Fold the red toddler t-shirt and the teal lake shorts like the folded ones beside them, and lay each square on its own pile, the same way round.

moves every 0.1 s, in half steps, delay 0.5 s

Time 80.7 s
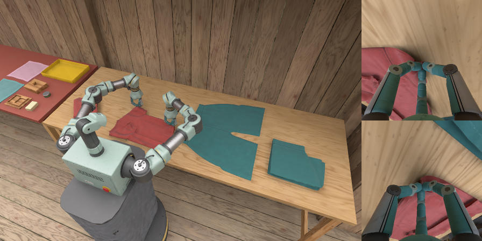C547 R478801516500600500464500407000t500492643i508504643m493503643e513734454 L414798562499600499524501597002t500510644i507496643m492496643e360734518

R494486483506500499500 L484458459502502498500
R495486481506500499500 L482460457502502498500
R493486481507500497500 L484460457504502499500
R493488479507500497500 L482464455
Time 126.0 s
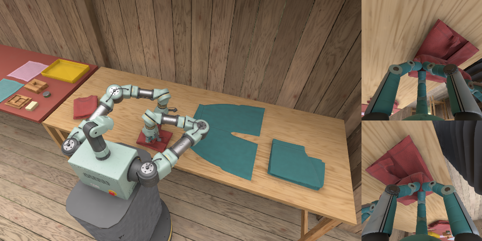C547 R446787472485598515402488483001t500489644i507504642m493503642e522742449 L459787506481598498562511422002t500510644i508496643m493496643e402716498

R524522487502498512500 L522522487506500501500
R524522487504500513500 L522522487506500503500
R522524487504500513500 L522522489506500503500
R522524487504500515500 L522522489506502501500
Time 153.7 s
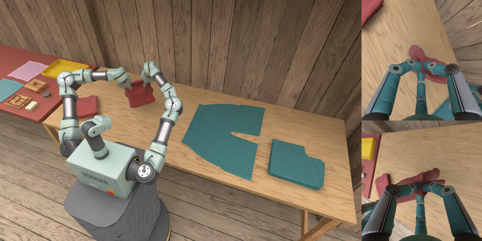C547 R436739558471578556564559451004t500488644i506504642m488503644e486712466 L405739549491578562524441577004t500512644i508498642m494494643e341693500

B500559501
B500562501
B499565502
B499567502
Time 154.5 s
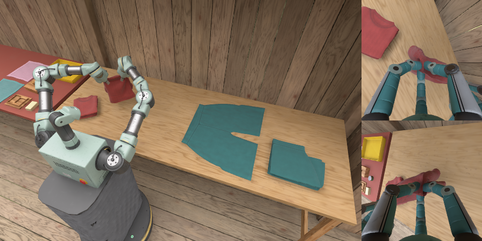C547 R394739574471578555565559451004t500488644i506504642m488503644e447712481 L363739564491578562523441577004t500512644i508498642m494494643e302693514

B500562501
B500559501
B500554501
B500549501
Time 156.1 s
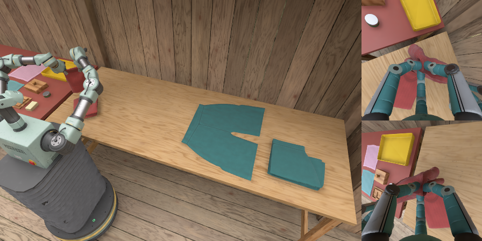C547 R317739602471578555565558452004t500488644i506504642m488503644e369712510 L286739592490578562522441578004t500512644i508498642m494494643e224693542

hold
hold
hold
hold
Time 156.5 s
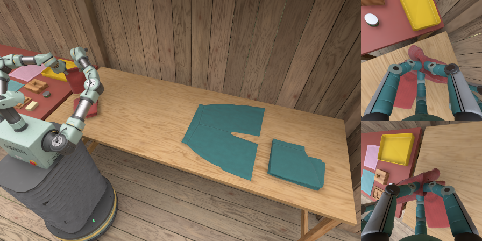C547 R318739602470578555565559452004t500488644i506504642m488503644e369712511 L287739592490578562522441578004t500512644i508498642m494494643e223693542

hold
R501498496
hold
hold
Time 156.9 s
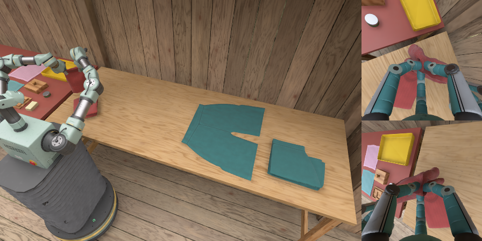C547 R317739602470578555565559452004t500488644i506504642m488503644e368712511 L287739592490578562522441578004t500512644i508498642m494494643e223693542

hold
hold
hold
hold
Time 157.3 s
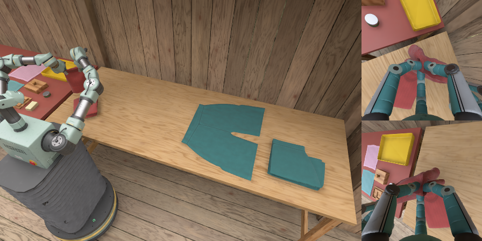C547 R317739602470578555565559452004t500488644i506504642m488503644e369712511 L287739592490578562522441578004t500512644i508498642m494494643e223693542

hold
hold
hold
hold
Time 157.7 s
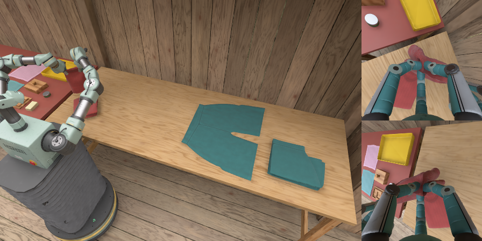C547 R317739602470578555565559452004t500488644i506504642m488503644e369712511 L287739592490578562522441578004t500512644i508498642m494494643e223693542

hold
hold
hold
hold
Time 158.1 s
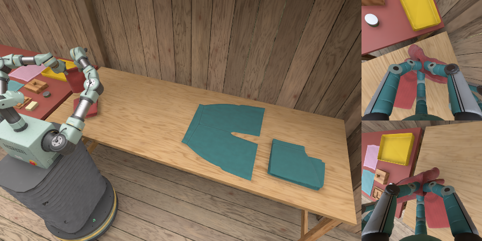C547 R317739602470578555565559452004t500488644i506504642m488503644e369712511 L287739592490578562522441578004t500512644i508498642m494494643e223693542

hold
hold
hold
hold
hold
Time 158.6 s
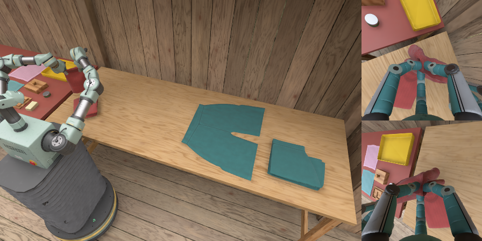C547 R317739602470578555565559452004t500488644i506504642m488503644e369712511 L287739592490578562522441578004t500512644i508498642m494494643e223693542

hold
R500502500 L502502500
R502510502 L501510504500502500500
R501518504500502500500 L503518507
R503524507 L501524508
R501528504 L501526506
R502530502 L501528504
R502530500 L502530500500502500500
R503528496 L503530496
R503528490 L501528492
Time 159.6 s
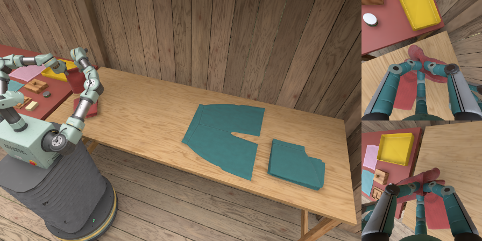C547 R318741603471578555565559452004t500488644i506504642m488503644e368713511 L287741593491578562523441578004t500512644i508498642m494494643e223695543

R504526484500500500500 L502526484498500500500
R505526477498500500500 L505524477
R509526469496500499500 L509524469496500499500
R509526465496500497500 L509526465496500499500
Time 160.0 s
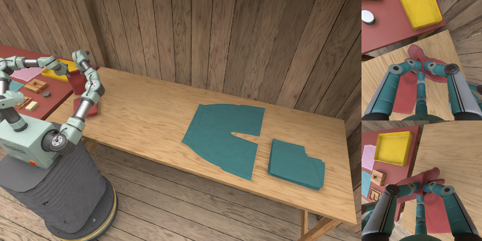C547 R318747604471578555565558451004t500488644i506504642m488503644e369717512 L287747594491578562523441578004t500512644i508498642m494494643e223698545

R511524463496500497500 L509524465496500499500
R509524465496500499500 L509524465496500499500
R509524467496500499500 L509522467496500499500
R509524467496500499500 L509524467496500499500
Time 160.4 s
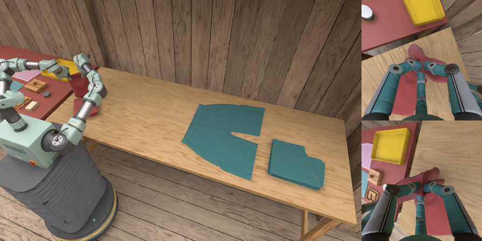C547 R318752603471579555565558451004t500488644i506504642m488503644e373720512 L287752593491579561524442578004t500512644i508498642m494494643e223700546

R509522467494500497500 L509524467496500497500
R509522465 L507524465494500497500
R509524463494498497500 L507522465
R510524461494498499500 L507522463494500499500
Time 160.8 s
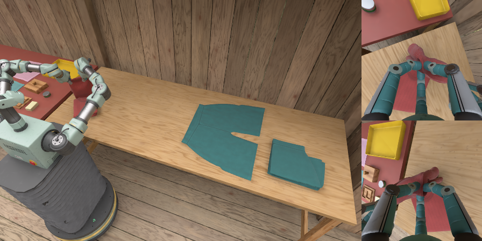C547 R320757596472580553565556449004t500488644i506504642m488503644e378721509 L289757587492580559524444579004t500512644i508498642m494494643e224702547

R509524463494500499500 L509522463494500499500
R509520465494500499500 L509520463494500499500
R509518467 L509518467496500499500
R506514471496500497500 L506514471496500499500
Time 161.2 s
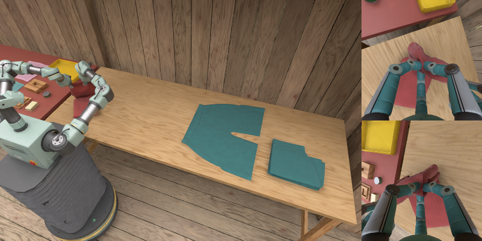C547 R321762591473582551566554448004t500488644i506504642m488503644e383723507 L291762581493582557523446581004t500512644i508498642m494494643e226704549

R505510477 L505512477496500497500
R502504486
hold
hold
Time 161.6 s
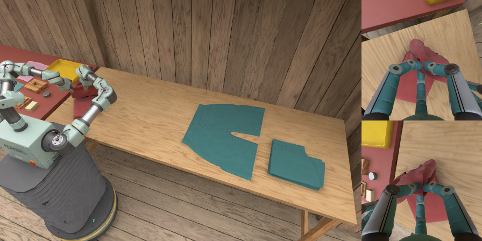C547 R323767584473584547566552446004t500488644i506504642m488503644e387724505 L292767574493584554523448583004t500512644i508498642m494494643e228706550

hold
hold
hold
hold
